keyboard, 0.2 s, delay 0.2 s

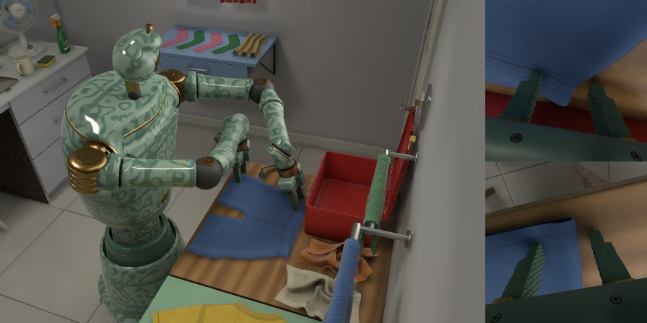R -46 1012 1230, 4 100 -2, 35 0 94, 50. L 148 1010 1075, 29 95 -12, 36 1 93, 50. Base. Camera 1026, -2 61 79, 100 4 0

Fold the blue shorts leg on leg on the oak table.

R> x1 L> f1
